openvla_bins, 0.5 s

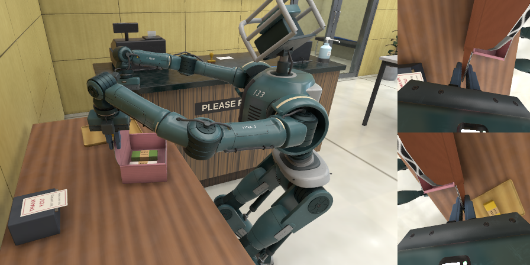R -292 -101 1126, 1 96 28, -100 3 -9, 7. L -262 38 864, -3 77 63, 99 -4 10, 11. Base. Camera 615, 2 -89 -46

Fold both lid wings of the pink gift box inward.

128 128 128 128 128 128 7 128 128 128 128 128 128 9 128 128 128
